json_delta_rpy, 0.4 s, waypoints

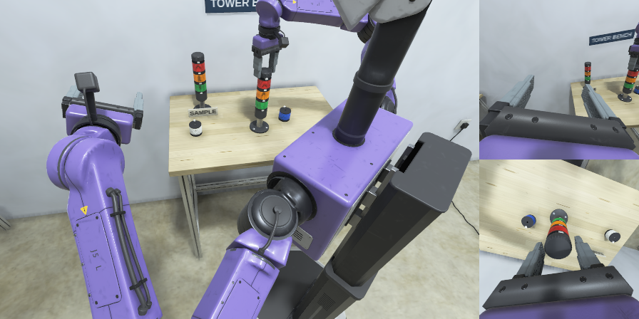R 459 -217 1108, 0 0 -100, 16 99 0, 59. L 424 329 1259, 83 -55 -7, -54 -77 -34, 94. Base. Camera -63 479 1541, 46 -52 -72, -72 -69 3

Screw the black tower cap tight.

{"right": {"position": {"x": 0.2, "y": -0.2, "z": -0.2}, "rotation": {"roll": -0.1, "pitch": 0.0, "yaw": -6.0}, "grip": 0.37}, "left": {"position": {"x": -0.1, "y": -0.1, "z": 0.1}}}
